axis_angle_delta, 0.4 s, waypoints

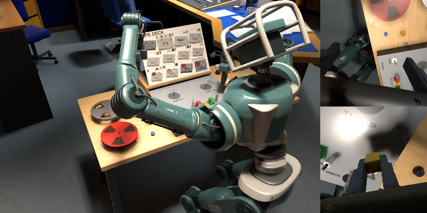R 348 -256 146, 0 -1 -100, 36 -93 1, 23. L 369 299 374, 0 1 -100, 76 -65 -1, 110. Base. Camera -332 768 838, 62 -52 -59, -65 -76 -2

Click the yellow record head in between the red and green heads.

right position: -0.7 9.7 2.2; rotation: 0.00 0.00 1.00 32.0; gripper: 0.0
left position: 0.0 0.0 0.0; rotation: -0.99 -0.13 -0.04 0.1
base: 0.0 0.0 0.0
